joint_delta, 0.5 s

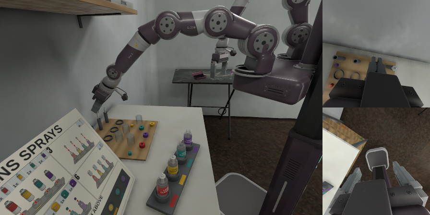R joints -29 16 29 109 0 26 29, 350 -28 1019, 0 0 -100, 0 -100 0, 94. L joints 46 67 11 55 1 11 -1, 519 666 944, 41 42 -81, 72 -69 1, 6. Torso joints 807. Base. Camera -230 824 1284, 73 -53 -44, -60 -80 -3

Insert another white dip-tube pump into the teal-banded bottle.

R500500500500500500500500 L522289565692517454481500 B500500500
